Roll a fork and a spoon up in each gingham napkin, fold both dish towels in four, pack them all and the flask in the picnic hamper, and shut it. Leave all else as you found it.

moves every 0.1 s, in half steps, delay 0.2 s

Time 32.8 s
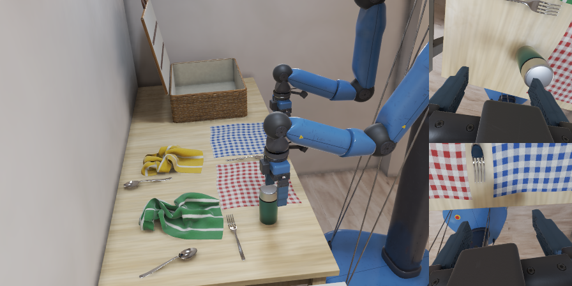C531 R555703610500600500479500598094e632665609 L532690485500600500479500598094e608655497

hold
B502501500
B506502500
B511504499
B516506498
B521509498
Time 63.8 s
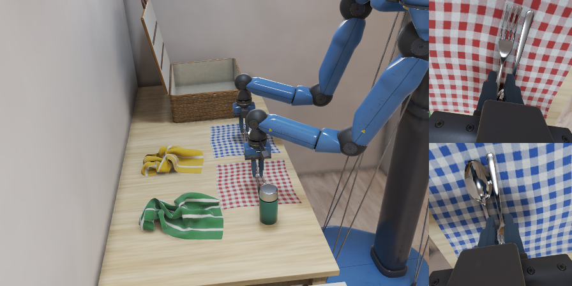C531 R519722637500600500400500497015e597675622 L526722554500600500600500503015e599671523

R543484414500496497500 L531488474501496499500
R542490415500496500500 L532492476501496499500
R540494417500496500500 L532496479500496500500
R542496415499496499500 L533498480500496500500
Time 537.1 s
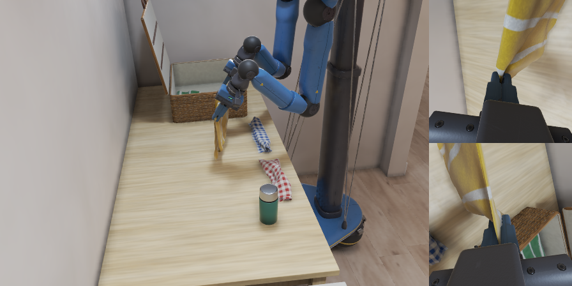C531 R496677651444582495418445518007e568677705 L488678588445583507583556490005e580678606

hold
hold
hold
hold
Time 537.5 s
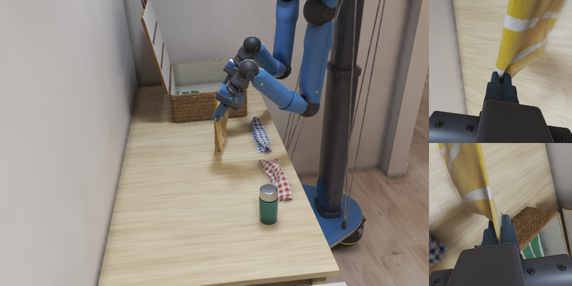C531 R496677651444582495418445518007e568677705 L488678588445583507583556490005e580678606

hold
hold
hold
hold
hold
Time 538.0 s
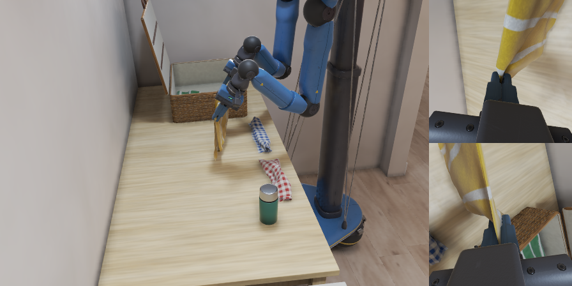C531 R496677651444582495418445518007e568677705 L488678588445583507583556490005e580678606

hold
B493500500
B479500500
B468500500
B467500500
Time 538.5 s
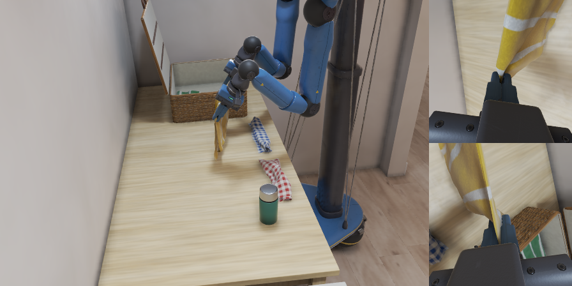C531 R499678651444583495418446518007e571677705 L490679588446584507583555490005e584678607

B477500500
hold
hold
hold
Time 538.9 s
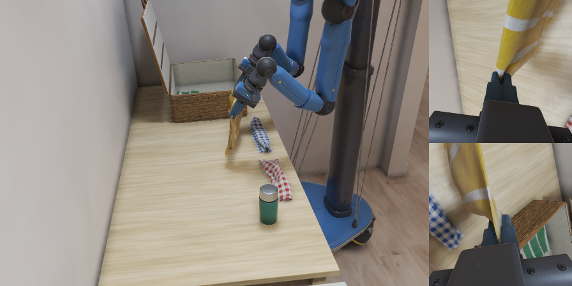C531 R513676652443582495419444518007e581677706 L505677589444582507582557490005e593678608

hold
R507496502
hold
hold
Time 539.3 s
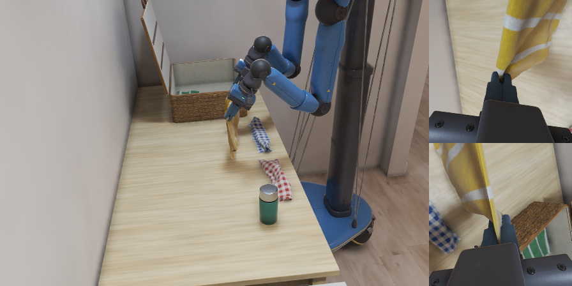C531 R508678652444583495418446518007e581677706 L499679589445584507583555490005e593678608

hold
hold
hold
B500500500
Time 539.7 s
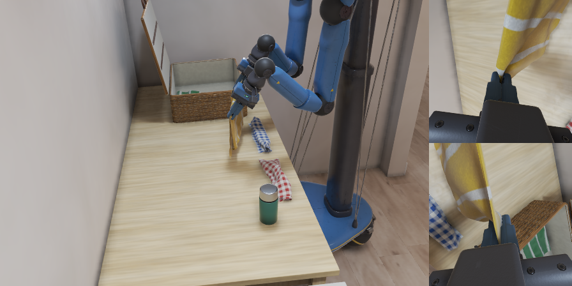C531 R510677652443582495418445518007e581677706 L502678589445583507582556490005e593678608

hold
hold
hold
hold
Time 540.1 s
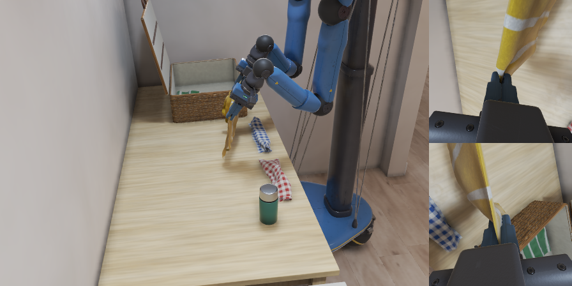C531 R510677652444582495418445518007e581677706 L501678589445583507583556490005e593678608

R512502495494500500500 L510502493
R527504488489500500500 L526502487500500497500
R535508484483500499500 L533506483
R532514484480498499500 L529512484499500496500
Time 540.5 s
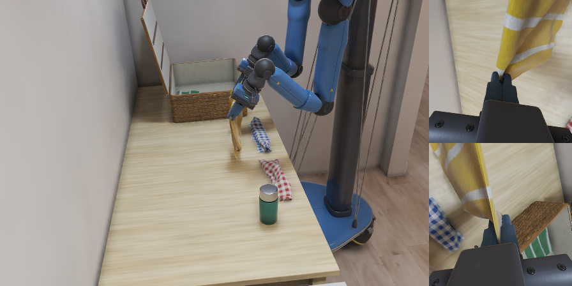C531 R512678651444582493418446520007e582677707 L503678588445583507583555490005e594678608

R517524489485498498500 L515522489499500496500
R499534496489498497500 L497532494499500496500
R479542503495498494500 L479540498499500493500
R464542506500498492500 L465542503498500491500
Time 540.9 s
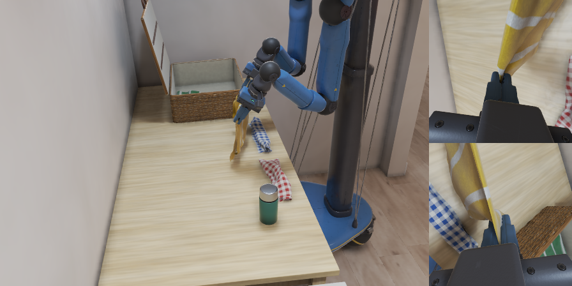C531 R517682648445582483417449525007e586678713 L508682586448585507584553490005e598678609

R456538505505498490500 L455538504498500491500
R452534507506498489500 L449534504498500491500
R449530509505498490500 L447532505498500491500
R449530509505496490500 L449532506499500490500
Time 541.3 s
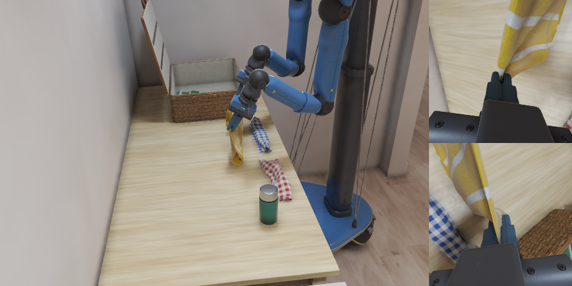C531 R507692649452586484413456523007e584677711 L499691587454589506588546489005e592677607

R450534508506496489500 L450534505499498490500
R453536508506498489500 L453536505498498489500
R457538507506498489500 L456538505498500489500
R457540507506498489500 L456538505499500490500
